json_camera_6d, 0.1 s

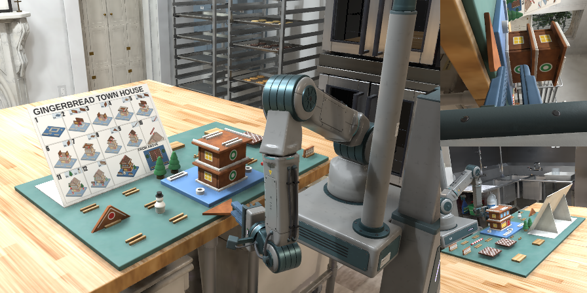R 43 169 1182, -43 -34 84, 1 -93 -37, 16. Base. Camera 1547, 0 -93 -37
{"arm": {"position": [0.043, 0.169, 1.182], "rotation": [-0.901, 0.157, -0.404, 0.005, -0.928, -0.373], "gripper": 0.016}, "base": [0.000, 0.000, 0.000]}

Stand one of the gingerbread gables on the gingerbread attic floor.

{"arm": {"position": [0.043, 0.188, 1.190], "rotation": [-0.901, 0.158, -0.404, 0.002, -0.930, -0.368], "gripper": 0.016}, "base": [0.000, 0.000, 0.000]}
